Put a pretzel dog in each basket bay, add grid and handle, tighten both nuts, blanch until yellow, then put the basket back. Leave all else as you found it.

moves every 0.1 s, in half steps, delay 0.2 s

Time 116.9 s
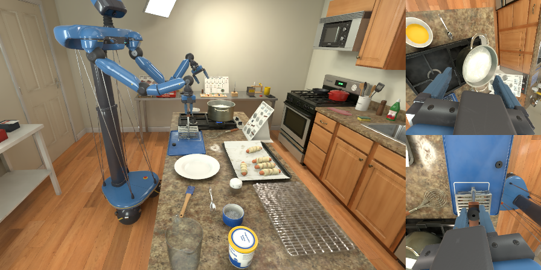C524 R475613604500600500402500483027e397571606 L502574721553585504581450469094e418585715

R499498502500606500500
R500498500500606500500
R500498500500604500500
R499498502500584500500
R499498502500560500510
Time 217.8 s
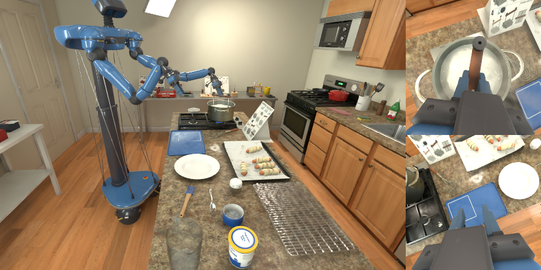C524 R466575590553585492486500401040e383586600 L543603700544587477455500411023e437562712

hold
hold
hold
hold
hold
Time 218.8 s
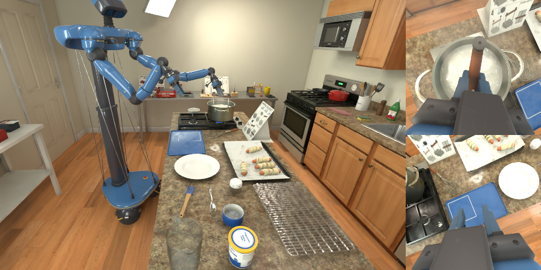C524 R466575590553585492486500401040e383586600 L543603700544587477455500411023e437562712

hold
hold
hold
hold
hold
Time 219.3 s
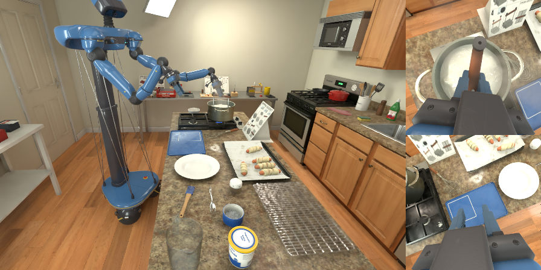C524 R466575590553585492486500401040e383586600 L543603700544587477455500411023e437562712

hold
hold
hold
hold
hold
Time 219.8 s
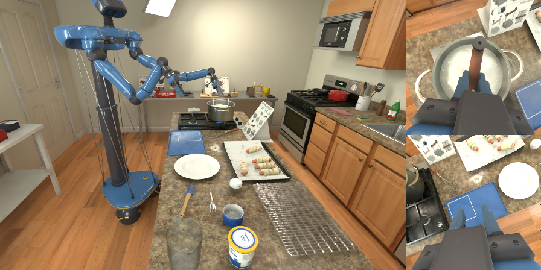C524 R466575590553585492486500401040e383586600 L543603700544587477455500411023e437562712

hold
hold
hold
hold
hold
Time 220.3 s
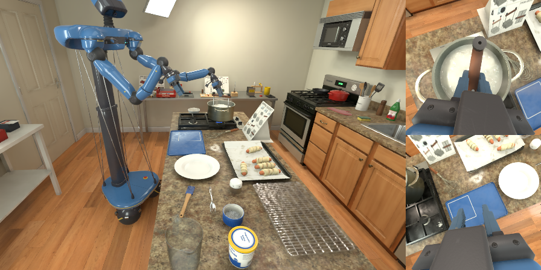C524 R466575590553585492486500401040e383586600 L543603700544587477455500411023e437562712

hold
hold
hold
hold
hold
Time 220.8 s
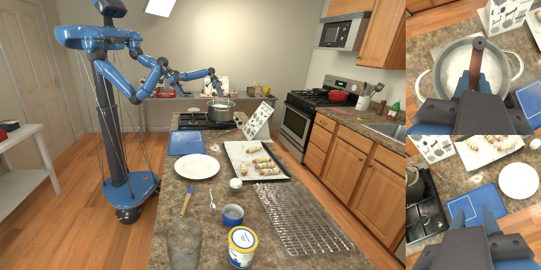C524 R466575590553585492486500401040e383586600 L543603700544587477455500411023e437562712

hold
hold
hold
hold
hold
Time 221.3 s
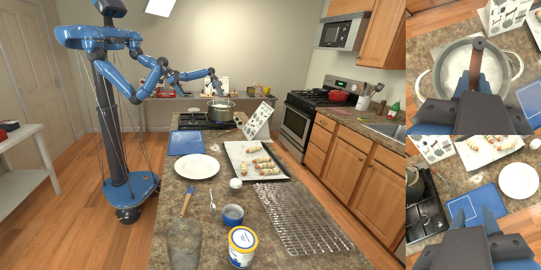C524 R466575590553585492486500401040e383586600 L543603700544587477455500411023e437562712

hold
hold
hold
hold
hold
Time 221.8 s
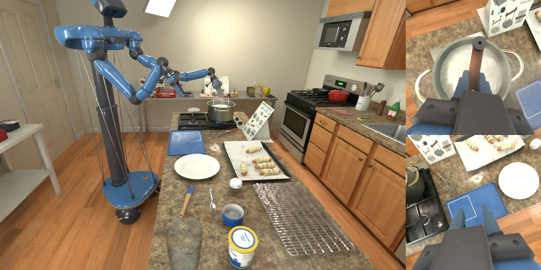C524 R466575590553585492486500401040e383586600 L543603700544587477455500411023e437562712

hold
hold
hold
hold
hold
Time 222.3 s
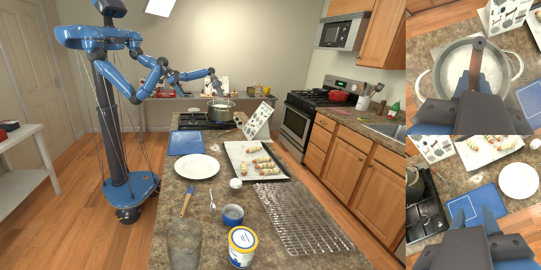C524 R466575590553585492486500401040e383586600 L543603700544587477455500411023e437562712

hold
hold
hold
hold
hold
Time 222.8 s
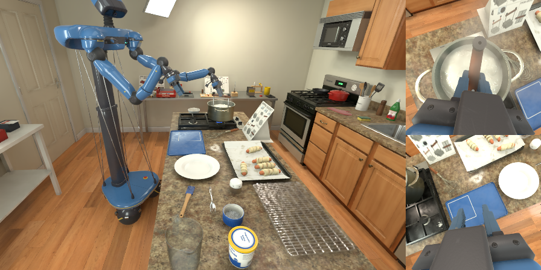C524 R466575590553585492486500401040e383586600 L543603700544587477455500411023e437562712

hold
hold
hold
hold
hold
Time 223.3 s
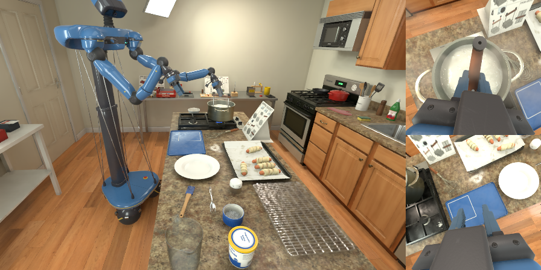C524 R466575590553585492486500401040e383586600 L543603700544587477455500411023e437562712

hold
hold
hold
hold
hold
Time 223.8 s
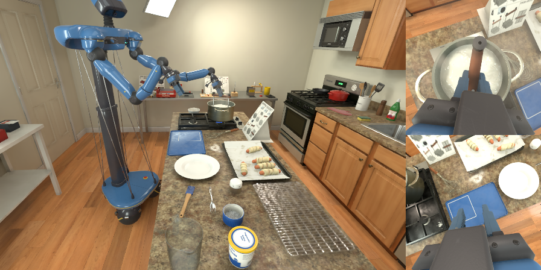C524 R466575590553585492486500401040e383586600 L543603700544587477455500411023e437562712

hold
hold
hold
hold
hold
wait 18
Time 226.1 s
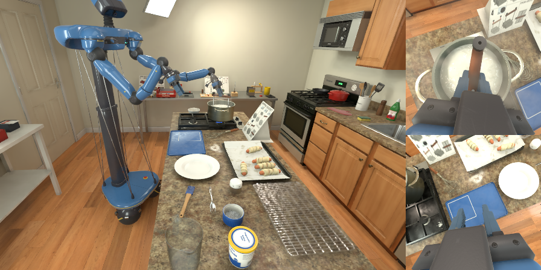C524 R466575590553585492486500401040e383586600 L543603700544587477455500411023e437562712

hold
hold
hold
hold
hold
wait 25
